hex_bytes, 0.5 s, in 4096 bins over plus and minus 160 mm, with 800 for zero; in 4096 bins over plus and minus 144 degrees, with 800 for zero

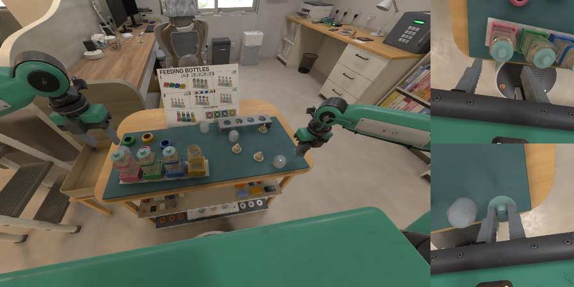R 367 490 372, 0 100 1, 100 0 10, 17. L -348 340 296, 0 100 0, 99 0 11, 60. Base. Camera 1278, 0 76 65, 100 0 0

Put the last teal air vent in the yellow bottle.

7FC3FD4CF803801800E26800800800800800800745800800800
